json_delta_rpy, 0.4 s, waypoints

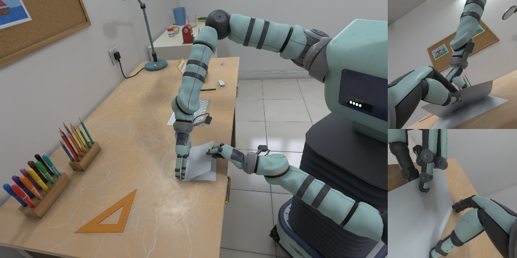R 570 -311 760, 11 -8 -99, 69 72 2, 81, tips 13 -12 103, 18 89 104, 4 89 105. L 492 -266 792, 39 -79 -47, -49 25 -83, 0, tips 12 -33 105, 14 -44 106, 5 -37 59. Camera 767 166 1294, -37 -70 -61, -83 55 -12

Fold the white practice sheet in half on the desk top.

{"right": {"position": {"x": -2.1, "y": -2.8, "z": 5.7}, "thumb": {"thumb_x": 0.1, "thumb_y": 1.2, "thumb_z": 0.0}, "index": {"index_x": -0.5, "index_y": 0.2, "index_z": 0.0}, "middle": {"middle_x": -0.1, "middle_y": 1.0, "middle_z": 0.0}}, "left": {"position": {"x": -0.1, "y": -0.3, "z": -0.3}, "thumb": {"thumb_x": 0.8, "thumb_y": -6.4, "thumb_z": -0.9}, "index": {"index_x": 1.3, "index_y": 5.1, "index_z": -1.4}, "middle": {"middle_x": 0.0, "middle_y": 0.0, "middle_z": -0.1}}}
